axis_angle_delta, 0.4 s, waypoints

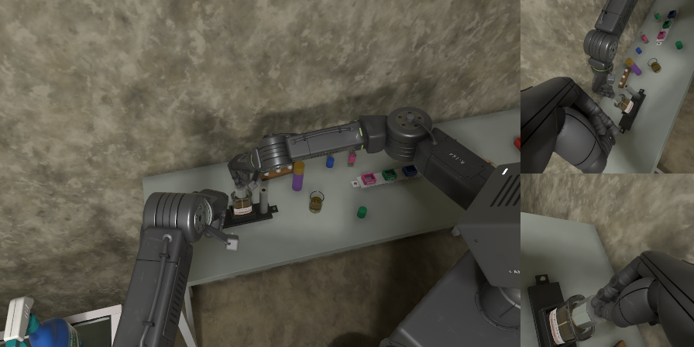R 640 -10 1041, 0 0 -100, 98 19 0, 0, tips 12 35 104, 20 39 105, 5 41 105, -8 34 53, -18 33 48. L 455 186 1256, 1 0 -100, -54 84 0, 0, tips 17 -37 67, 14 -40 105, 5 -37 63, -8 -34 56, -18 -33 50. Base. Camera 106 391 1902, 47 -42 -78, -66 -75 0

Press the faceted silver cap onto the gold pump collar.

right position: 0.1 -0.2 -1.7; rotation: -0.79 0.57 -0.24 0.4; thumb: 0.2 1.4 -0.5; index: -0.2 -0.4 -0.2; middle: -0.1 -0.5 -0.3; ring: 0.0 0.0 -0.3; little: 0.0 0.0 -0.3
left position: 0.2 0.0 -0.1; rotation: -0.15 0.99 0.06 0.2; thumb: 0.0 0.0 0.0; index: 0.0 0.0 0.1; middle: 0.0 0.0 0.1; ring: 0.0 0.0 0.0; little: 0.1 0.0 0.0
base: 0.0 0.0 0.0
